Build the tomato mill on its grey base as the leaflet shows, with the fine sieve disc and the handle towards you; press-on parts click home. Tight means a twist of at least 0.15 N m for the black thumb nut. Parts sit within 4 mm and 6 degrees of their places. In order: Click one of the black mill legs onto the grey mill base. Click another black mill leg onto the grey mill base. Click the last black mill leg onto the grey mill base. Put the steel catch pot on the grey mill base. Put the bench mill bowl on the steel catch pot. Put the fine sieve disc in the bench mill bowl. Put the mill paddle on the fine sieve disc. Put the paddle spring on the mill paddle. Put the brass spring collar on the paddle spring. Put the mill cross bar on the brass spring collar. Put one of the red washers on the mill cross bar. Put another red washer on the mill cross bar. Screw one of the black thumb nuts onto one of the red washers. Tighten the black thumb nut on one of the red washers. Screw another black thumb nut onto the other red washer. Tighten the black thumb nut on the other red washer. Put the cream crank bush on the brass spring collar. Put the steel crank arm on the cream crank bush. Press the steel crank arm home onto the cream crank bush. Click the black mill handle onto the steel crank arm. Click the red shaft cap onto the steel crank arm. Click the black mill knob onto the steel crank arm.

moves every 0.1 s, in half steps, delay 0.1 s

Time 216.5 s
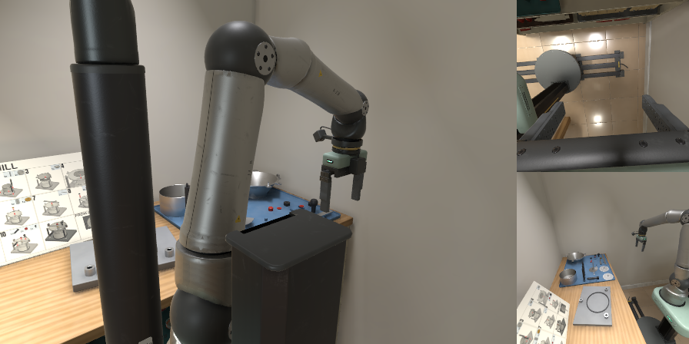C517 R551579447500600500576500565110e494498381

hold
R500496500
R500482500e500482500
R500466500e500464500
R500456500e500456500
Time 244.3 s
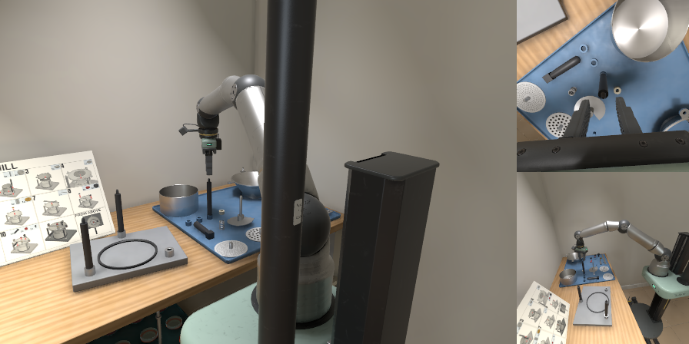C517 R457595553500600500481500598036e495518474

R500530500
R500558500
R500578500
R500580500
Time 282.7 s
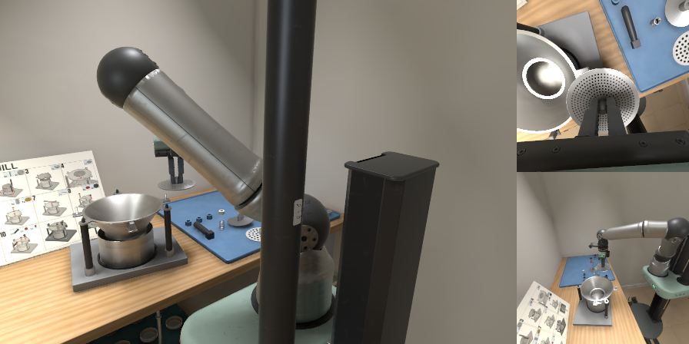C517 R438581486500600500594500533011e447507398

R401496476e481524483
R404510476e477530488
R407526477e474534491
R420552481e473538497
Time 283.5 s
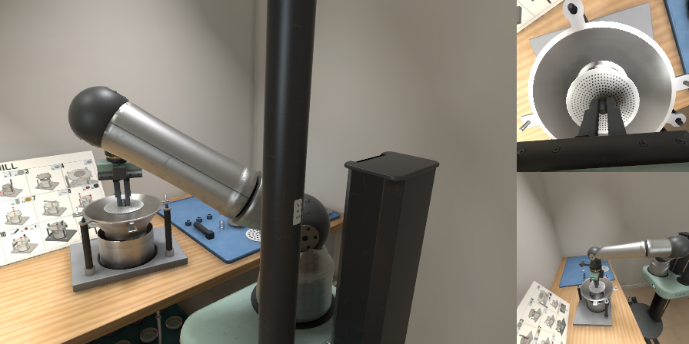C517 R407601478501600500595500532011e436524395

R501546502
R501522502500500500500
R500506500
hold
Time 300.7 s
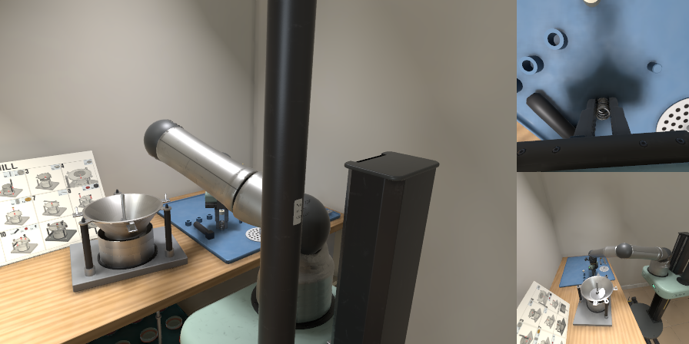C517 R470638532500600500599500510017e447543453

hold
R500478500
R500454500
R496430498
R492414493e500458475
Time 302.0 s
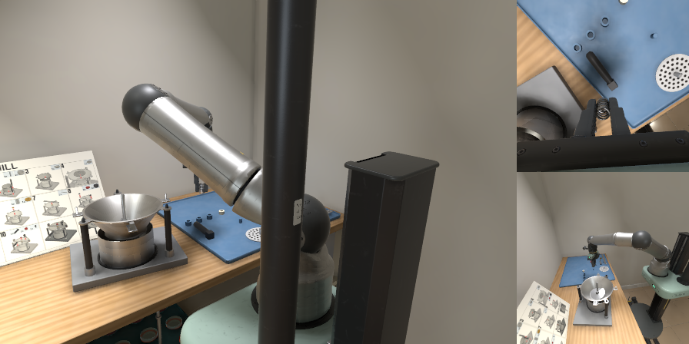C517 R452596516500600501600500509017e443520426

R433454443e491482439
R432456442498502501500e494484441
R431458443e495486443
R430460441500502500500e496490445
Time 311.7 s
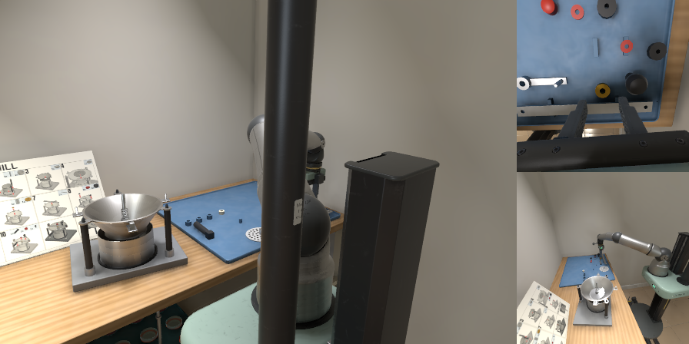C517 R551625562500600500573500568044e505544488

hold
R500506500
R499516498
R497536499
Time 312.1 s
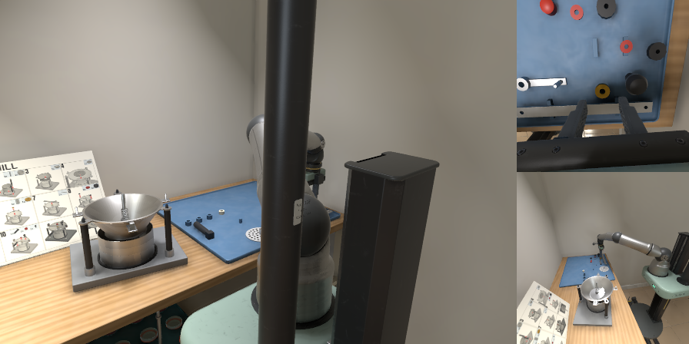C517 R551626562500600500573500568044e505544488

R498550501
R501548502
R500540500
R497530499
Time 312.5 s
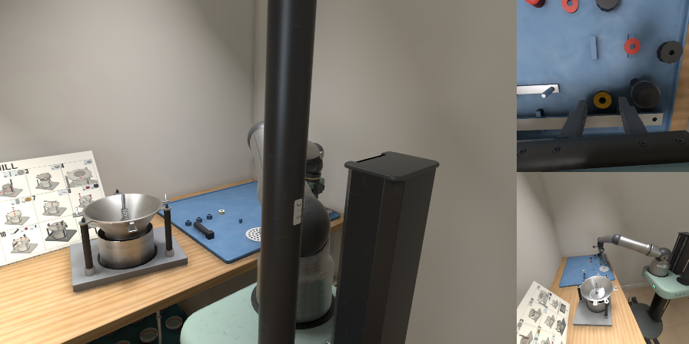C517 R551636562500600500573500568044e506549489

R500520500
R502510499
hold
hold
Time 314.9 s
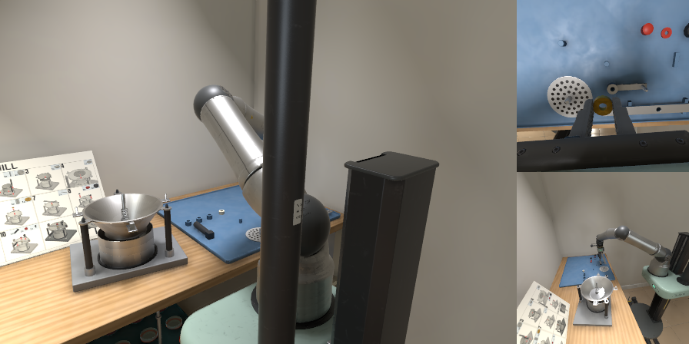C517 R510612538499600501574500568026e471521463

R412464451499502498500e448468433
R412464451e449474430
R412464451e458474430
R414464450e467474429
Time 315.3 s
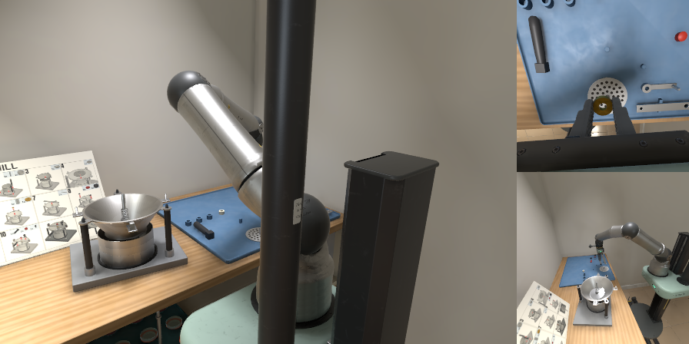C517 R490604527500600501574499567026e460514447

R414466450e469476430
R414464450e472478431
R414464450e477482430
R414464450500502500500e479484431
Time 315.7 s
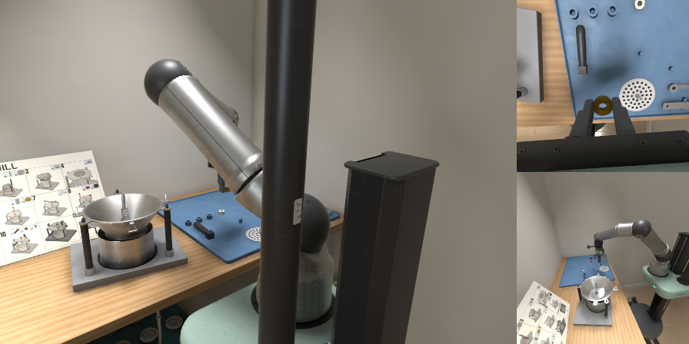C517 R471596516500600500574499567026e454509431

R414466450e481486435
R414466450e485488437
R415464452e487492441
R414464450e489496444
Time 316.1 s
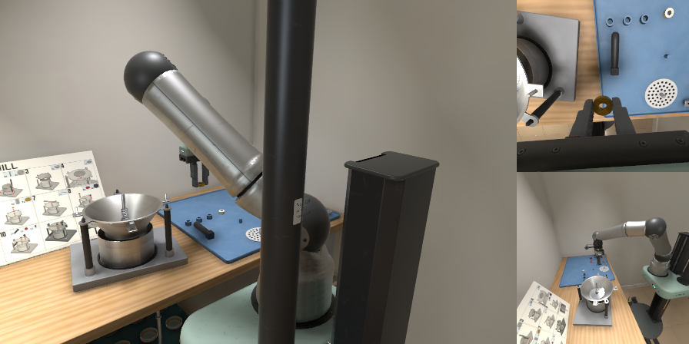C517 R452588504500600501575499566026e450507416

R412464451e491498448
R414466450498502501500e493498451
R414466450e493500456
R412470451e491504459
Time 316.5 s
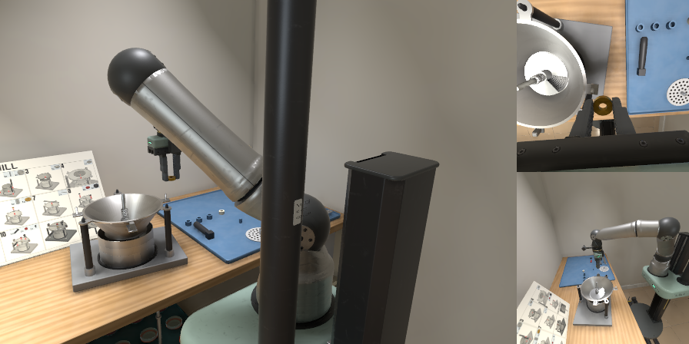C517 R432580493500600500576500565026e448506405

R411476449e488510463
R411486449e487514466
R421508453e485518474
R434528461e482522480
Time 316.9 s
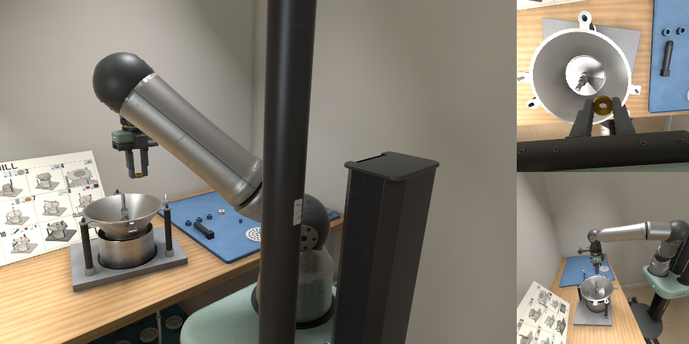C517 R413578482500600500576500566026e445510398

R459538477
R482538489
R495524498
hold
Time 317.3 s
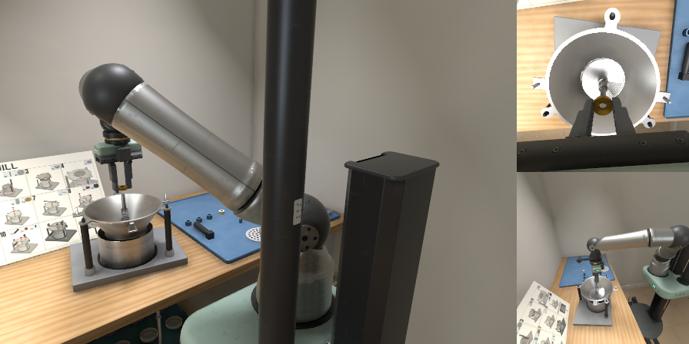C517 R407585478500600500576500566026e442513396

hold
hold
R501502502
R501506502
R501510502
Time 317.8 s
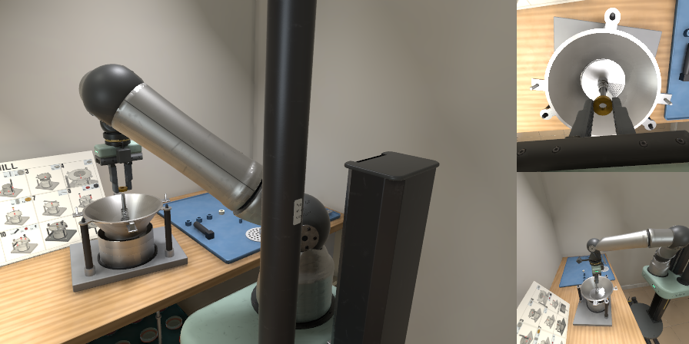C517 R407585479500600500576500566026e442513397

R500510500
R500510500
R500508500
R500508500
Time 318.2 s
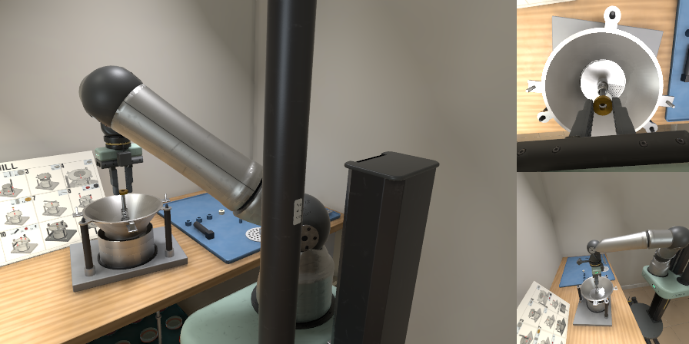C517 R407588479500600500576500566026e442514397

R500508500
R500508500
hold
hold
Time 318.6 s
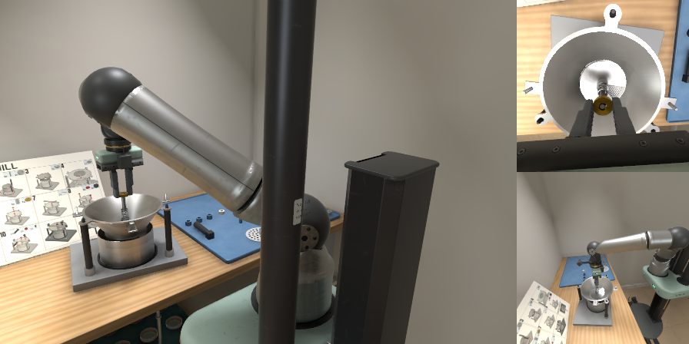C517 R407589479500600500576500566026e441514397

hold
R500514500500502500500
R500530500
R500536500e487518498
R500534500
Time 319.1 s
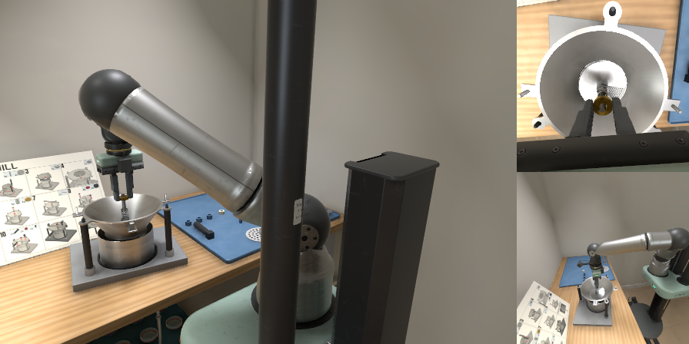C517 R407594479500600500576500565026e440517397

R500526500
R500518500
hold
R500502500
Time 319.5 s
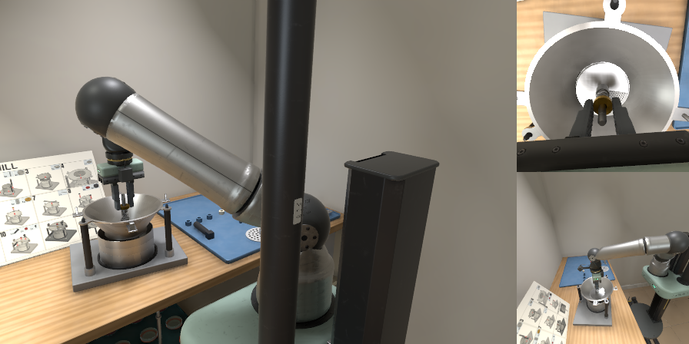C517 R407599479500600500576500565026e439518397

hold
hold
R500500500500500500513
hold
hold
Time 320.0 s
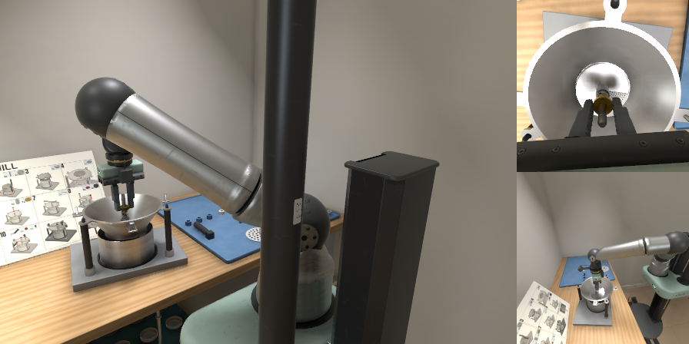C517 R407599479500600500576500565039e439518397

hold
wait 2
R500476500
R503448501
R516428507500504500500e520474498
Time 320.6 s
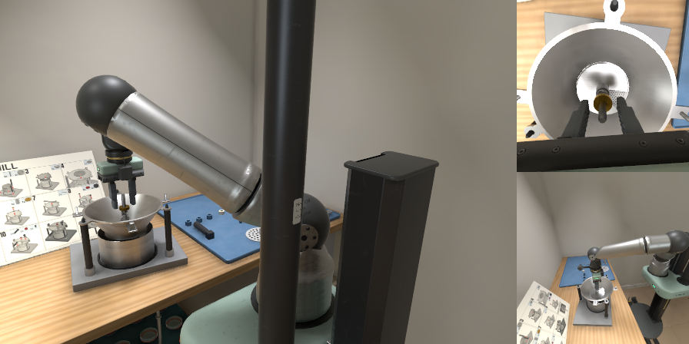C517 R408593479500600500576500565039e440516397

R532422516500510500500e522472502
R558436529500518500500e522470510
R583460540500526500500e517476518
R593488546500530500500e512486525
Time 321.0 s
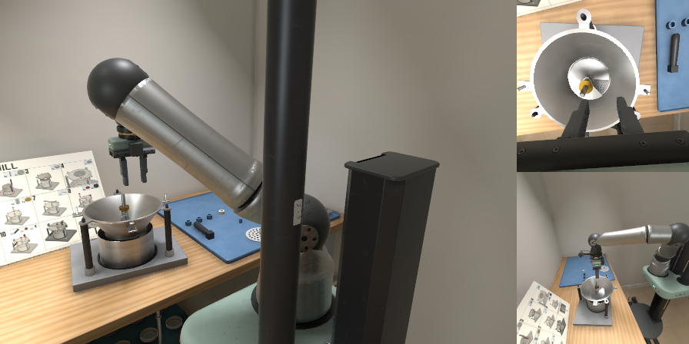C517 R420579485500600500584500554039e445510399

R594504548499530498500e509492532
R594514548499530498500e505498536
R596522547500530500500e502502540
R596530547500530500500e500508544
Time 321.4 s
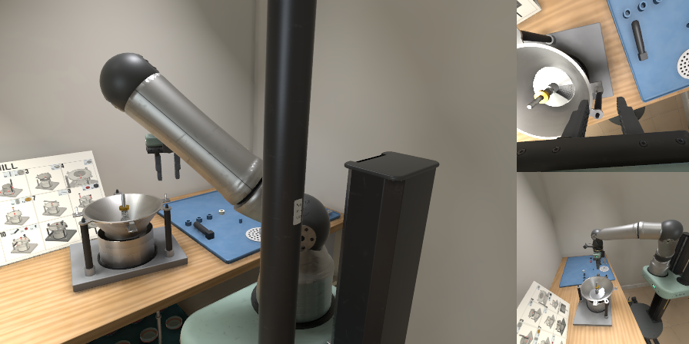C517 R441582496500600500594500533039e446509407

R593532546502530499500e501510550
R591534547502528499500e503512554
R589534544500528500500e504516560
R590536545500530500500e506518563
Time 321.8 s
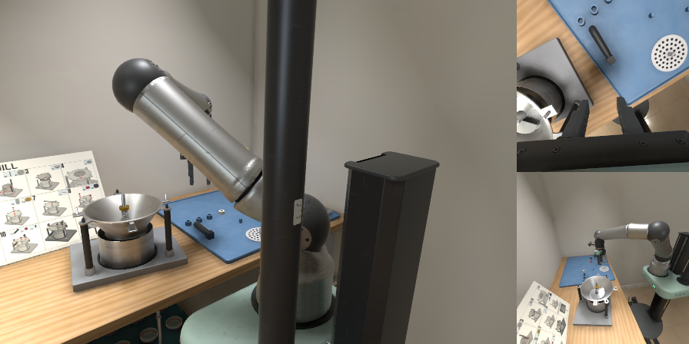C517 R462590506500600500599500511039e447511419

R590534545500530500500e509520568
R592534544500528500500e514520570
R590536545502528499500e518524572
R591534547501528497500e521528573
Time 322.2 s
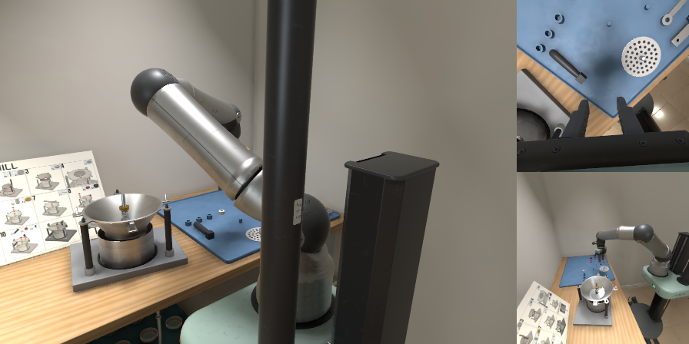C517 R483598516500600500599500488039e450516435

R590534545500528500500e527530576
R590534545500530500500e532530576
R592534544502530499500e536532576
R592534544502528499500e541534573
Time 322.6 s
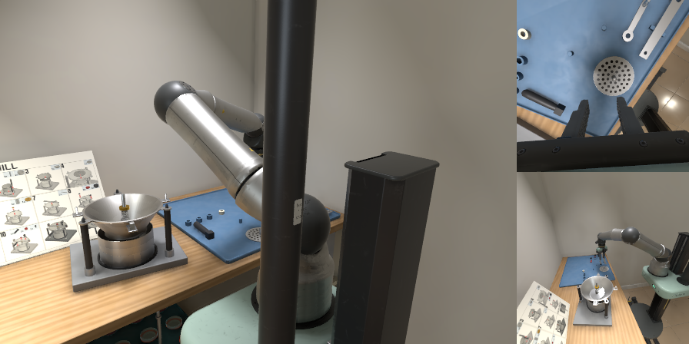C517 R503605527500600500594500466039e457523453

R590536545500528500500e549536574
R590536545500528500500e554538571
R590534545502530499500e556540567
R592534544502530499500e562542564
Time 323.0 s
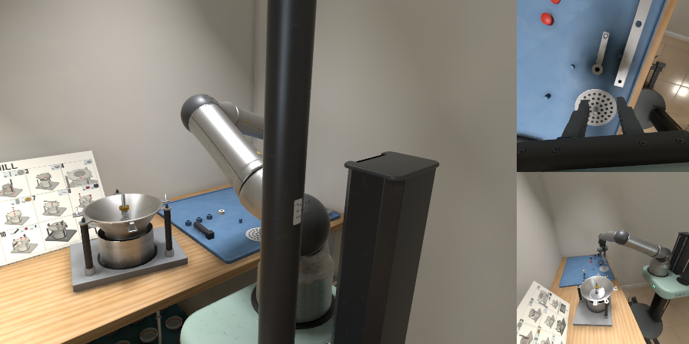C517 R524614537500600500584499445039e469532469

R590534545502528499500e567542561
R589534544500528500500e570542555
R583532540501526502500e571542547
R564524532503520501500
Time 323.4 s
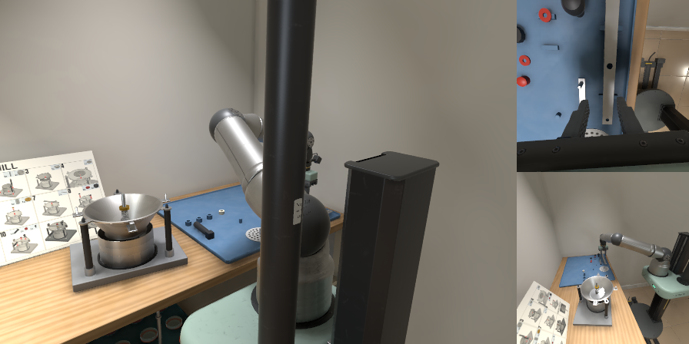C517 R543621547500600499570500429039e485542481

R541516520502514499500
R519506510
R506502503
hold
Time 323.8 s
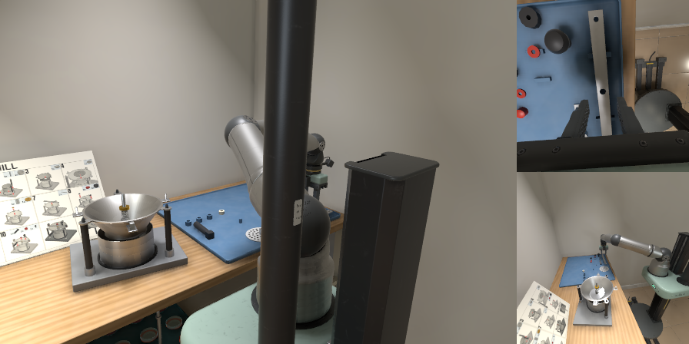C517 R549623550500600500566500425039e490544484

hold
R500504500
R500512500
R502530499
R503546501
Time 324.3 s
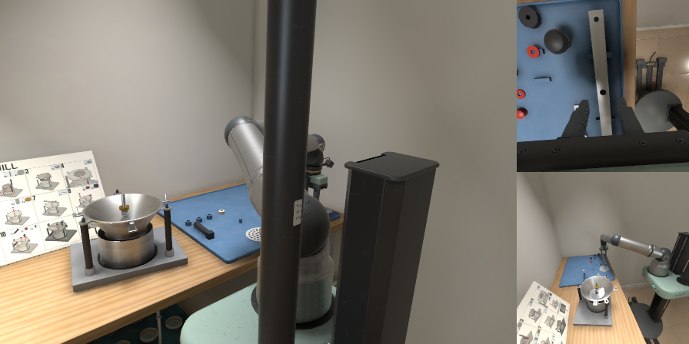C517 R549625550500600500566500425039e490546484

R501546502
R500540500e498526505
R499530498
R500520500
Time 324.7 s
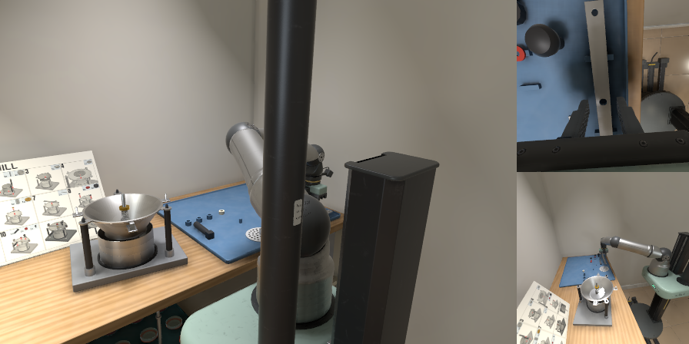C517 R549635550500600500566500425039e491551486

R500510500
hold
R500500500
R502500499500500500461
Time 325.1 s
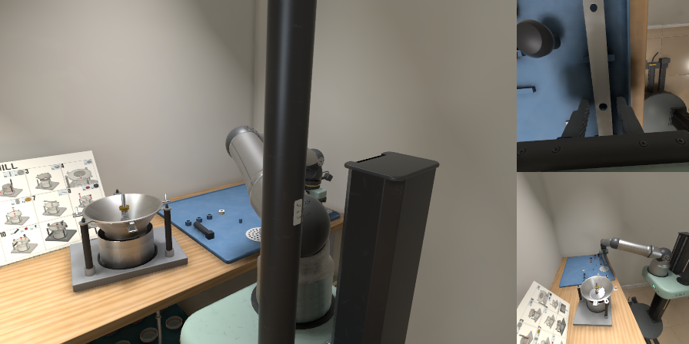C517 R549637550500600500566500425039e491552486

hold
hold
hold
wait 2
R498476501
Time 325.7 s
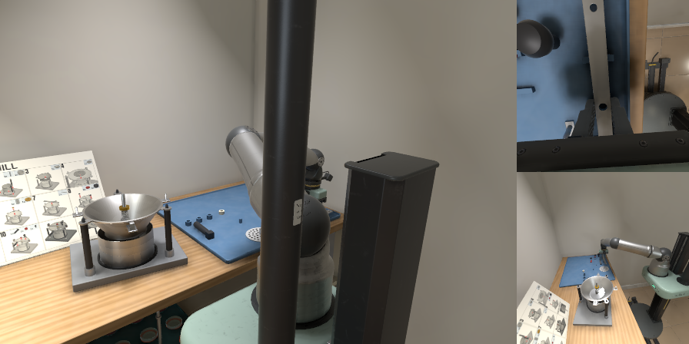C517 R549637550500600500566500425022e491552486

R495450498
R483426491e479460484
R469414486500502500500e467450475
R450414478e455446466
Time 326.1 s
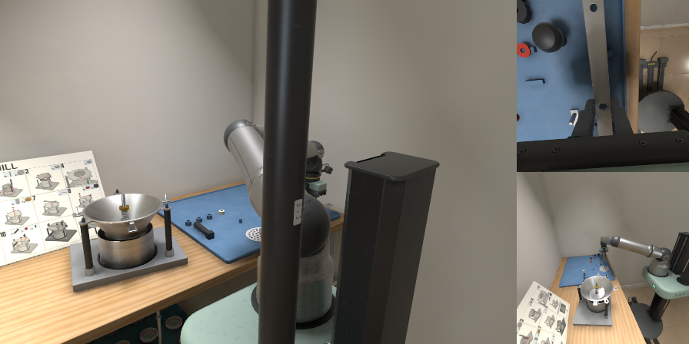C517 R547625548500600500565500424022e487543482

R438422468500502500500e444450458
R426434464498504501500e437456450
R420444460e437460446
R416452458500504500500e436462440
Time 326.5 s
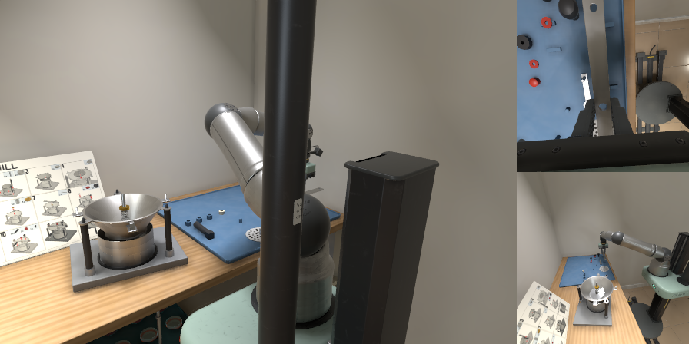C517 R532608541500600500564500423022e473532471

R414458457500504500500e437466437
R411464456e440472435
R411468456497504499500e444476433
R410470455e447480431
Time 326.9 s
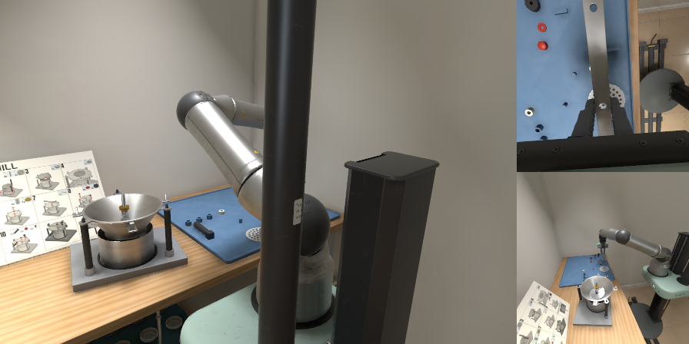C517 R513600531500600501562500421022e459526457

R408472456500504500500e448484428
R408474456500504500500e452486428
R408474456498504501500e459488427
R410474455498504501500e463490427
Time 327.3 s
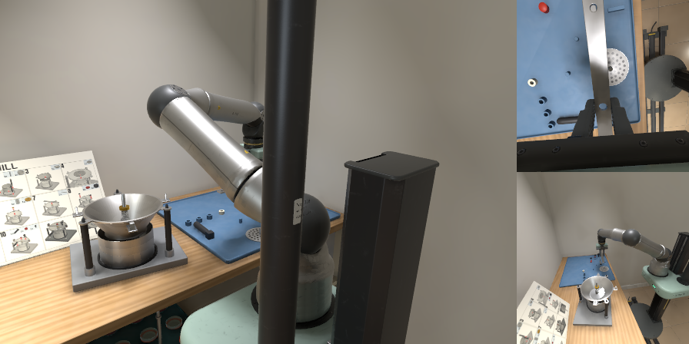C517 R492593521500600500559500419022e449522440

R410474455500504500500e466494427
R408474456e470494427
R407474454500504500500e474496430
R409474453e478498432
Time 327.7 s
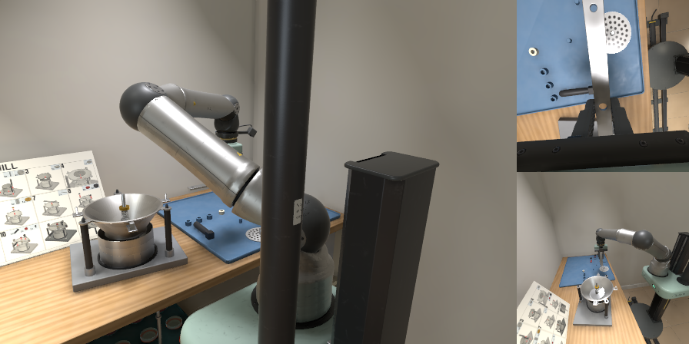C517 R472588511500600500557500418022e441521423

R410474455498504501500e482500436
R408474456498504501500e485502442
R408474456500502500500e488502442
R410474455500502500500e490504446
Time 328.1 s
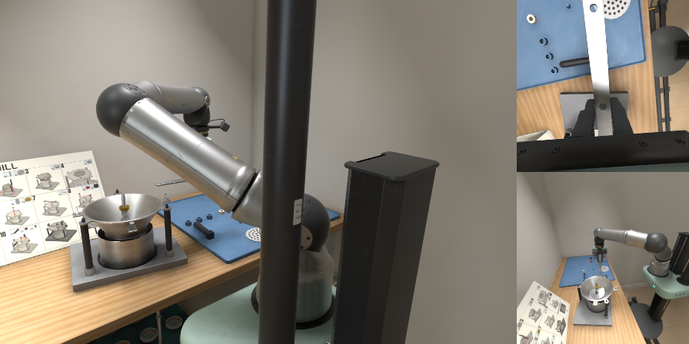C517 R451582501500600500554500416022e438522409

R410474455500504500500e491506452
R408476456500504500500e493506456
R407480454500504500500e493506460
R407486454498504501500e492512465
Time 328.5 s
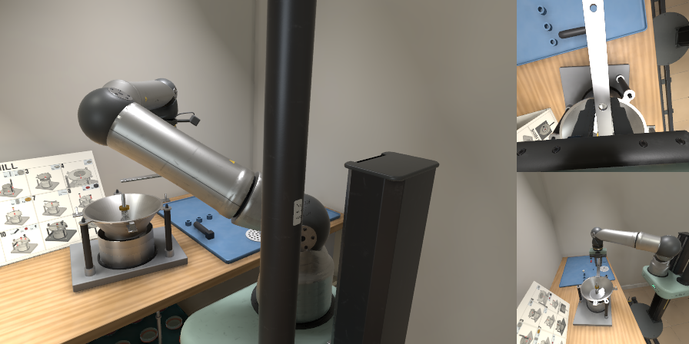C517 R430577490501600500552500414022e436523399

R408496456499504503500e492516470
R419518459e490522474
R432536465500502500500
R459542480
